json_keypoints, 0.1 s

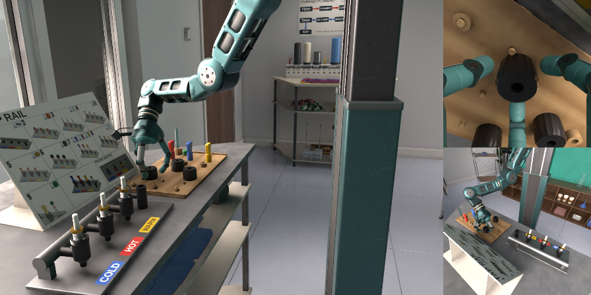R 475 -130 36, 0 0 -100, -8 -100 0, 53, tips 0 -35 153, 30 17 152, -30 17 153. Base. Camera 43 930 439, 18 -94 -29, -98 -18 -3
{"arm": {"points": [474.8, -130.1, 155.9, 478.1, -93.3, 36.0, 472.1, -166.2, 35.8], "thumb": [0.0, -35.0, 153.0], "index": [30.3, 17.5, 152.4], "middle": [-30.1, 17.4, 152.8]}, "base": [0.0, 0.0, 0.000]}

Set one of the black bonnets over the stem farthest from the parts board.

{"arm": {"points": [474.7, -130.1, 155.9, 477.5, -98.6, 36.0, 472.4, -160.9, 35.8], "thumb": [0.0, -28.6, 153.0], "index": [26.4, 15.5, 152.4], "middle": [-25.4, 14.5, 152.8]}}
